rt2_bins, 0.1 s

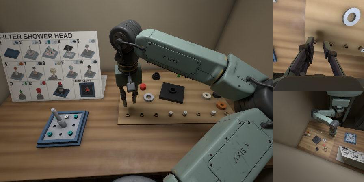R 592 6 86, 1 0 -100, 10 -99 0, 24. Base. Head -3 43. Camera 239 -4 465, 72 -4 -69, -5 -100 0

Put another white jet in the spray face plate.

0 124 105 129 128 127 123 203 128 128 128 128 128
